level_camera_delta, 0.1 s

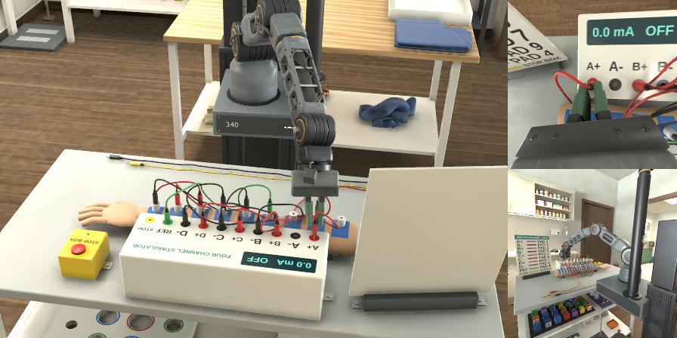R 130 879 1157, 0 84 -54, -100 0 -1, 10. Base. Camera 1035, 0 54 84, 100 0 0

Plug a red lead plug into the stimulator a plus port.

R500507500500500500490 B500500500
